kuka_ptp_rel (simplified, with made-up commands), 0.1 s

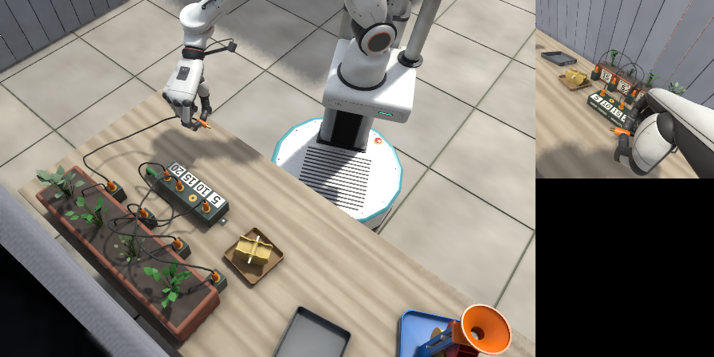R joints 65 25 103 -104 -59 106, 460 -441 136, 17 20 -96, 97 -20 13, 0, tips 25 50 154, 27 79 156, 9 64 89, -14 61 79, -31 59 72. Torso joints 475. Base. Camera 1199 -40 1086, -53 -13 -83, -26 96 1

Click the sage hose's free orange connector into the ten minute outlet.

PTP_REL {A1 -2.15, A2 -3.31, A3 3.41, A4 -0.20, A5 6.28, A6 -3.25}
GRIP(0.0)
